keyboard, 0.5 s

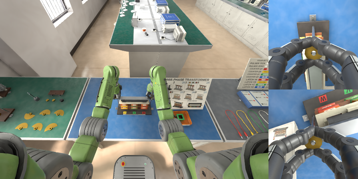R 136 654 433, 0 100 0, -95 0 30, 0, tips 20 -3 146, 18 6 146, -18 4 146, -18 -4 146. L -134 654 435, 0 100 0, 9 0 100, 0, tips 20 1 145, 18 -6 146, -18 -2 146, -18 6 146. Base. Head 0 52. Camera 1678, 0 79 61, 100 0 0

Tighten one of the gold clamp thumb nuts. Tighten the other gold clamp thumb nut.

R> a1 s1 e59 L> d1 w1 e59
